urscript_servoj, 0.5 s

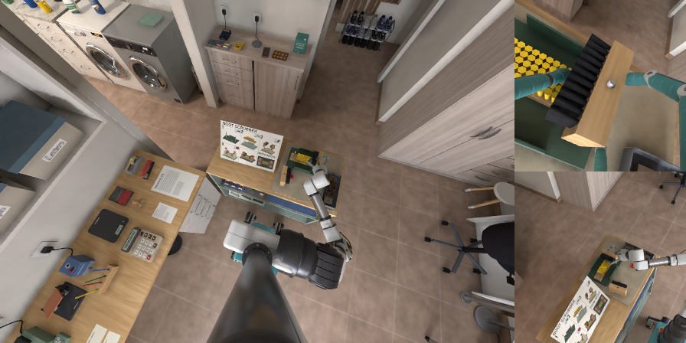R joints 11 31 -37 106 -3 -58 139, 646 -218 89, 75 0 -66, 0 -100 0, 66, tips 0 -46 200, 30 19 200, -31 19 200. Torso joints 506. Base. Camera 28 11 1185, 34 13 -93, 34 -94 0
servoj([0.1905, 0.5477, -0.6525, 1.8434, -0.0577, -1.0183, 2.4188])
rq_move(159)
set_thumb([0.000, -0.046, 0.200])
set_index([0.030, 0.019, 0.200])
set_middle([-0.031, 0.019, 0.200])
set_torso([0.506])
set_base([0.000, 0.000, 0.0000])

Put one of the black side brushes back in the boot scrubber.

servoj([0.1845, 0.5396, -0.6518, 1.8231, -0.0679, -0.9986, 2.4202])
rq_move(181)
set_thumb([0.000, -0.018, 0.196])
set_index([0.020, -0.002, 0.196])
set_middle([-0.020, 0.000, 0.196])
set_base([0.000, 0.000, 0.0002])
